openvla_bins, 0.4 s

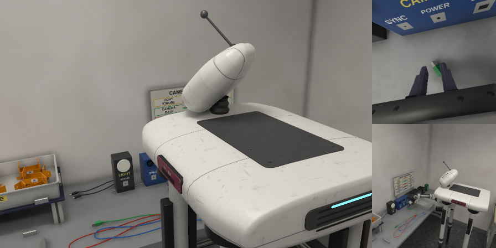R -69 284 1627, -35 74 57, 85 -1 53, 26. Base. Camera 838, -3 -95 -32

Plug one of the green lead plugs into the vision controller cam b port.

141 121 134 106 96 164 60 128 128 128
